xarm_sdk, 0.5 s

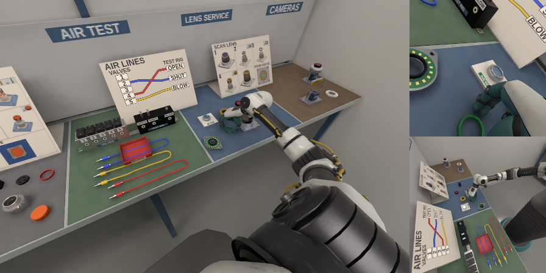R 474 -508 897, 0 0 -100, 93 37 1, 56, tips 15 11 124, 24 82 125, 7 83 126, -10 41 61, -21 39 56. Base. Head -36 46. Camera 66 -53 1477, 55 -41 -73, -59 -81 1
arm.set_servo_cartesian([474.2, -508.2, 897.1, 179.7, 0.0, 111.5])
arm.set_gripper_position(498)
arm.move_thumb(15.0, 11.2, 124.1)
arm.move_index(24.0, 82.3, 125.1)
arm.move_middle(6.6, 82.7, 125.5)
arm.move_ring(-10.0, 40.9, 61.1)
arm.move_little(-21.5, 39.3, 55.7)
base.move(0.0, 0.0, 0.0)
head.move(-35.9, 45.9)

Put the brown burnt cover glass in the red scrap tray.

arm.set_servo_cartesian([472.6, -525.3, 983.3, 179.1, 0.0, 100.0])
arm.move_thumb(15.0, 11.3, 124.1)
arm.move_index(24.0, 82.5, 125.1)
arm.move_middle(6.6, 82.5, 125.5)
arm.move_ring(-10.1, 40.1, 65.3)
arm.move_little(-21.6, 39.4, 58.5)
